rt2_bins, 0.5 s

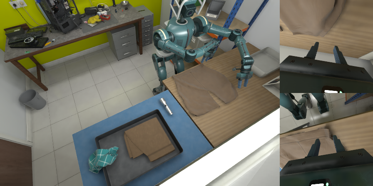R 295 161 80, -1 -6 -100, 1 100 -6, 44. L 686 220 90, 52 -14 -84, 17 98 -5, 50. Base. Camera 903 -807 1021, -50 21 -84, 44 90 -4

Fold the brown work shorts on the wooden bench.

0 127 132 91 129 129 128 168 134 123 88 127 124 99 147 128 128 128
